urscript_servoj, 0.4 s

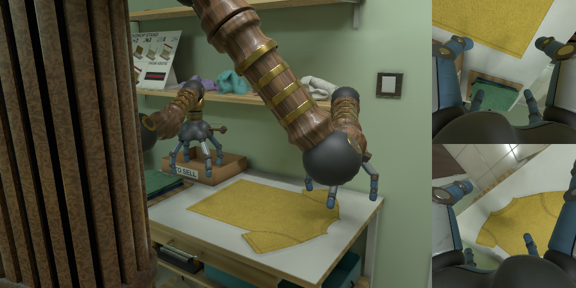R joints 102 38 -96 108 39 -100 -80, 480 -521 145, 1 0 -100, 11 99 0, 167, tips 0 -95 179, 146 0 157, 0 92 179, -146 0 157. L joints -85 37 85 101 -38 -101 42, 557 -1 154, 0 1 -100, -65 -76 -1, 168, tips 0 95 179, 93 0 179, 0 -93 179, -93 0 179. Torso joints 524. Base. Camera -640 -568 617, 89 36 -28, 37 -93 -4
servoj([1.7850, 0.6684, -1.6736, 1.8815, 0.6746, -1.7416, -1.3993]) # right
rq_move(37) # right
set_thumb([0.000, -0.095, 0.179]) # right
set_index([0.146, 0.000, 0.157]) # right
set_middle([0.000, 0.092, 0.179]) # right
set_ring([-0.146, 0.000, 0.157]) # right
servoj([-1.4918, 0.6435, 1.4836, 1.7614, -0.6589, -1.7684, 0.7370]) # left
rq_move(35) # left
set_thumb([0.000, 0.095, 0.179]) # left
set_index([0.093, 0.000, 0.179]) # left
set_middle([0.000, -0.093, 0.179]) # left
set_ring([-0.093, 0.000, 0.179]) # left
set_torso([0.524])
set_base([0.000, 0.000, 0.0000])

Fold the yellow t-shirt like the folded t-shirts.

servoj([1.8476, 0.7614, -1.8264, 1.9464, 0.7348, -1.6714, -1.2528]) # right
rq_move(53) # right
set_thumb([0.000, -0.089, 0.179]) # right
set_middle([0.000, 0.084, 0.179]) # right
servoj([-1.5125, 0.5905, 1.4583, 1.7651, -0.5989, -1.7916, 0.5717]) # left
rq_move(51) # left
set_thumb([0.000, 0.089, 0.179]) # left
set_index([0.086, 0.000, 0.179]) # left
set_middle([0.000, -0.086, 0.179]) # left
set_ring([-0.086, 0.000, 0.179]) # left
